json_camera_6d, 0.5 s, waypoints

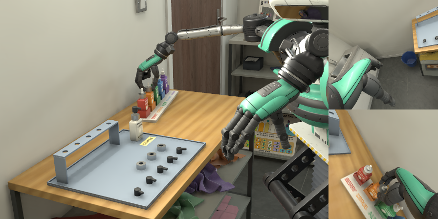R -64 -90 1790, 4 94 35, -99 8 -9, 22, tips 15 29 124, 24 66 125, 6 66 125, -10 40 59, -21 40 54. L 177 71 841, 3 94 35, 99 -8 13, 96, tips 15 12 123, 21 -106 124, 4 -106 125, -13 -107 122, -28 -104 102. Base. Camera 636, -3 -94 -34
{"right": {"position": [-0.064, -0.090, 1.790], "rotation": [0.116, 0.339, -0.934, -0.992, 0.081, -0.093], "gripper": 0.022, "thumb": [0.015, 0.029, 0.124], "index": [0.024, 0.066, 0.125], "middle": [0.006, 0.066, 0.125], "ring": [-0.010, 0.040, 0.059], "little": [-0.021, 0.040, 0.054]}, "left": {"position": [0.177, 0.071, 0.841], "rotation": [-0.155, -0.336, 0.929, 0.987, -0.084, 0.134], "gripper": 0.096, "thumb": [0.015, 0.012, 0.123], "index": [0.021, -0.106, 0.124], "middle": [0.004, -0.106, 0.125], "ring": [-0.013, -0.107, 0.122], "little": [-0.028, -0.104, 0.102]}, "base": [0.000, 0.000, 0.000]}

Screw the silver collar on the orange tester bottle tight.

{"right": {"position": [-0.064, -0.089, 1.789], "rotation": [-0.709, 0.270, -0.652, -0.704, -0.219, 0.676], "gripper": 0.007, "thumb": [0.017, 0.042, 0.120], "index": [0.023, 0.058, 0.123], "middle": [0.006, 0.060, 0.123], "ring": [-0.011, 0.042, 0.056], "little": [-0.021, 0.042, 0.051]}, "left": {"position": [0.177, 0.071, 0.841], "rotation": [-0.155, -0.336, 0.929, 0.987, -0.084, 0.134], "gripper": 0.096, "thumb": [0.015, 0.012, 0.123], "index": [0.021, -0.106, 0.124], "middle": [0.004, -0.106, 0.125], "ring": [-0.013, -0.107, 0.122], "little": [-0.028, -0.104, 0.102]}, "base": [0.000, 0.000, 0.000]}
